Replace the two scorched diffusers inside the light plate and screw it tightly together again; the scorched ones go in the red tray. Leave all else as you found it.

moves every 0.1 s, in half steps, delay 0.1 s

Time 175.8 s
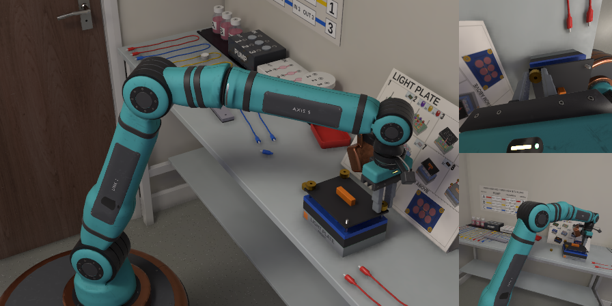C534 R583749567500600500414500448024

R497496503500438500500
R497496502500476500500
hold
hold
R496496502500514500510
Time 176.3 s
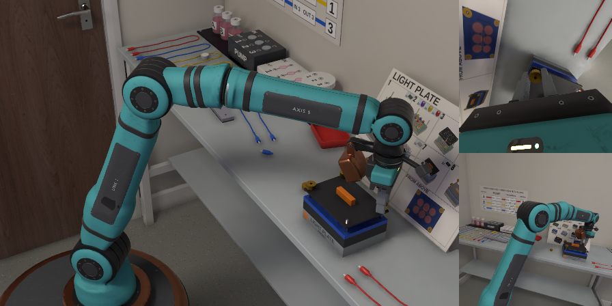C534 R584749567500600500457500410024

R496496502500532500500
R498496501500568500500
R498498501500600500500
R498498501500620500500
R497498500500626500500
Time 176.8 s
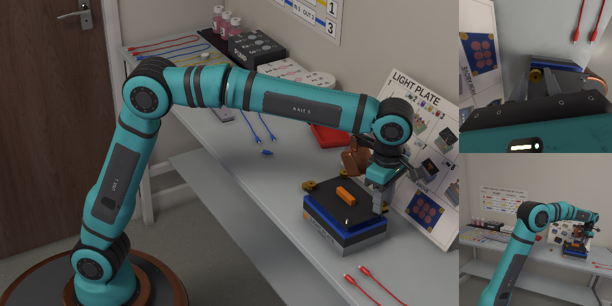C534 R584749567500600500427500432034

R497496501500626500500
R497496501500626500500
R498496502500626498500
R496496500500626498500
R496496501500626500500
